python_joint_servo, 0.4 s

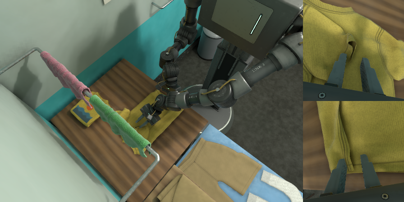R joints -8 3 -9 106 -51 -63 65, 387 -87 793, 34 39 -85, 1 -91 -41, 26. L joints 54 -15 -114 41 -11 -34 127, 608 -135 789, 65 -28 -70, -15 -96 24, 26. Torso joints 860. Base. Camera 854 218 1882, -32 -33 -89, -68 73 -2
right.servo_j([-0.144, 0.044, -0.153, 1.849, -0.888, -1.100, 1.142])
right.gripper.move(0.026)
left.servo_j([0.948, -0.254, -1.989, 0.712, -0.195, -0.596, 2.209])
left.gripper.move(0.026)
torso.move(0.860)
base.move(0.000, 0.000, 0.000)

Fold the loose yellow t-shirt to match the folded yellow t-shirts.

right.servo_j([-0.134, 0.014, -0.073, 1.920, -1.075, -1.210, 1.240])
left.servo_j([0.994, -0.210, -1.952, 0.868, -0.262, -0.686, 2.237])
